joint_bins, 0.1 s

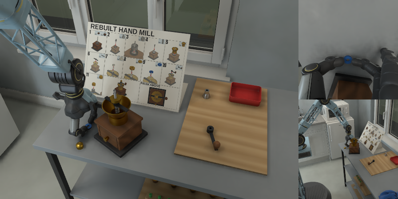R joints -18 42 -6 110 5 22 14, 698 138 7, 12 -1 -99, 99 -8 12, 18, tips 0 -23 158, 30 101 174, 0 19 160, -30 95 176. Torso joints 521. Base. Camera 107 -351 769, 70 28 -66, 35 -94 -3

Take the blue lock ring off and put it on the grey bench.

128 128 128 128 128 128 128 6 128 127 128 128 128 128 128 129 129 128 128 128 128 128 128 128
